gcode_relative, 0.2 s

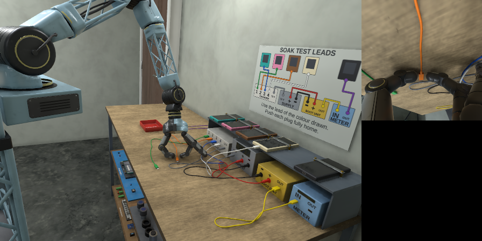R 541 -215 7, -16 -32 -93, 67 -73 13, 18, tips 0 -21 157, 30 124 157, 0 20 160, -30 122 159. Base. Camera -139 -821 489, 71 63 -32, 68 -73 7

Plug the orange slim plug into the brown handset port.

G91 G1 X0.2 Y-0.5 Z-0.2 A0.2 B0.1 C-0.4 S14.5
M100 (thumb) 0.0 3.9 -0.9
M100 (middle) 0.0 -4.5 0.0
